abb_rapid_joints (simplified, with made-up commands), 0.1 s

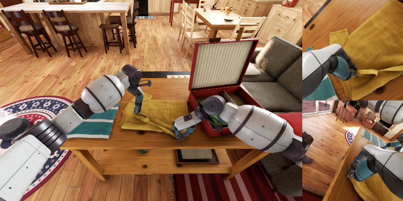R joints 58 53 -52 110 87 -66 -47, 553 -162 815, -5 0 -100, 3 100 0, 0, tips 21 46 153, 31 64 155, 4 59 154. L joints 74 25 -55 83 52 -98 35, 723 85 829, -56 9 -82, -81 12 57, 0, tips 21 -47 154, 30 -62 155, 7 -61 154. Torso joints 482. Base. Head 0 45. Camera 196 0 1448, 71 0 -71, 0 -100 0
T_ROB_R: MoveAbsJ [57.8,53.1,-52.4,110.3,87.1,-66.0,-46.9], v10, fine, tool0;
T_ROB_R: g_MoveTo 0.0;
T_ROB_R: Set_thumb [21.1,46.4,153.4];
T_ROB_R: Set_index [30.5,64.2,155.0];
T_ROB_R: Set_middle [3.6,59.2,153.9];
T_ROB_L: MoveAbsJ [74.3,24.9,-55.3,83.0,52.0,-97.6,35.5], v10, fine, tool0;
T_ROB_L: g_MoveTo 0.0;
T_ROB_L: Set_thumb [20.9,-47.2,153.7];
T_ROB_L: Set_index [30.4,-62.2,154.8];
T_ROB_L: Set_middle [6.7,-61.2,153.6];
Set_torso [482.5];
Set_base [0.0,0.0,0.0];
Set_head [-0.1,45.0];

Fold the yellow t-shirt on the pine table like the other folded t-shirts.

T_ROB_R: MoveAbsJ [57.0,54.0,-53.2,111.5,85.4,-63.3,-48.0], v60, fine, tool0;
T_ROB_R: Set_thumb [26.0,82.6,136.9];
T_ROB_R: Set_index [28.1,40.5,143.4];
T_ROB_R: Set_middle [6.6,49.4,148.6];
T_ROB_L: MoveAbsJ [74.1,25.0,-55.4,83.2,51.9,-97.6,35.6], v30, fine, tool0;
T_ROB_L: g_MoveTo 0.2;
T_ROB_L: Set_thumb [25.8,-84.1,136.9];
T_ROB_L: Set_index [28.0,-36.9,143.2];
T_ROB_L: Set_middle [7.1,-52.0,148.4];
